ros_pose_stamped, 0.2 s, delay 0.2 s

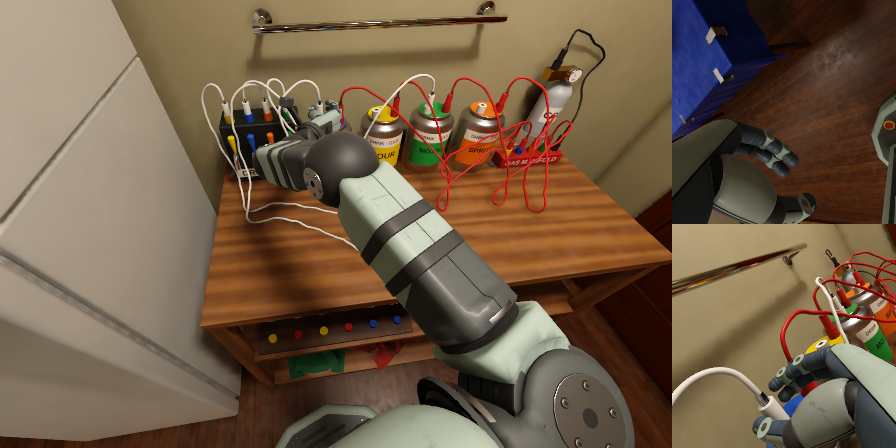R 735 -312 236, 97 -21 -9, -21 -98 0, 24, tips 12 21 104, 20 57 105, 5 58 105, -8 34 55. L 119 439 252, -32 -70 -63, 40 -71 58, 26, tips 13 -20 104, 20 -59 105, 5 -59 105, -8 -34 56. Base. Head -27 50. Camera 122 -35 584, 57 -30 -77, -46 -89 0
right_pose: {position: {x: 0.7355, y: -0.3124, z: 0.2358}, orientation: {x: 0.735, y: -0.080, z: 0.670, w: 0.071}}
right_gripper: {position: 0.0240}
right_thumb: {thumb_x: 0.0125, thumb_y: 0.0209, thumb_z: 0.1042}
right_index: {index_x: 0.0199, index_y: 0.0575, index_z: 0.1055}
right_middle: {middle_x: 0.0052, middle_y: 0.0576, middle_z: 0.1047}
right_ring: {ring_x: -0.0081, ring_y: 0.0339, ring_z: 0.0549}
left_pose: {position: {x: 0.1194, y: 0.4385, z: 0.2517}, orientation: {x: 0.894, y: 0.131, z: -0.232, w: 0.360}}
left_gripper: {position: 0.0264}
left_thumb: {thumb_x: 0.0130, thumb_y: -0.0198, thumb_z: 0.1044}
left_index: {index_x: 0.0202, index_y: -0.0587, index_z: 0.1051}
left_middle: {middle_x: 0.0054, middle_y: -0.0589, middle_z: 0.1047}
left_ring: {ring_x: -0.0083, ring_y: -0.0341, ring_z: 0.0558}
base: {forward: 0.0000, left: 0.0000, turn_left: 0.000}
head: {pan: -0.480, tilt: 0.872}

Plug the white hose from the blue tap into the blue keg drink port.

right_pose: {position: {x: 0.7359, y: -0.3114, z: 0.2414}, orientation: {x: 0.735, y: -0.080, z: 0.669, w: 0.072}}
right_gripper: {position: 0.0208}
right_thumb: {thumb_x: 0.0125, thumb_y: 0.0239, thumb_z: 0.1042}
right_index: {index_x: 0.0199, index_y: 0.0555, index_z: 0.1055}
right_middle: {middle_x: 0.0052, middle_y: 0.0566, middle_z: 0.1047}
right_ring: {ring_x: -0.0081, ring_y: 0.0338, ring_z: 0.0551}
left_pose: {position: {x: 0.1197, y: 0.4387, z: 0.2515}, orientation: {x: 0.894, y: 0.131, z: -0.233, w: 0.360}}
left_thumb: {thumb_x: 0.0127, thumb_y: -0.0194, thumb_z: 0.1044}
left_index: {index_x: 0.0202, index_y: -0.0593, index_z: 0.1051}
left_ring: {ring_x: -0.0083, ring_y: -0.0341, ring_z: 0.0559}
head: {pan: -0.479, tilt: 0.872}
